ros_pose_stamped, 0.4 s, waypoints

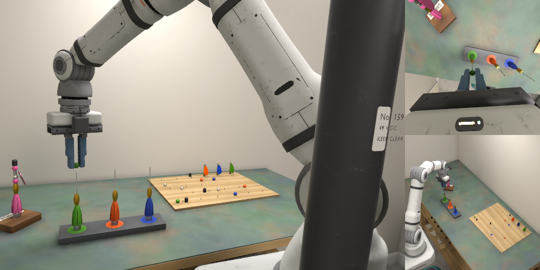R 478 381 191, 0 -1 -100, 34 -94 1, 13. Base. Camera -245 342 376, 92 -36 -15, -35 -93 6
pose: {position: {x: 0.4778, y: 0.3810, z: 0.1910}, orientation: {x: 0.985, y: 0.175, z: -0.002, w: 0.004}}
gripper: {position: 0.0128}
base: {forward: 0.0000, left: 0.0000, turn_left: 0.000}

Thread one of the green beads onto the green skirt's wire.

pose: {position: {x: 0.4780, y: 0.3812, z: 0.1755}, orientation: {x: 0.985, y: 0.175, z: -0.002, w: 0.004}}
gripper: {position: 0.0000}
base: {forward: 0.0002, left: 0.0000, turn_left: 0.000}
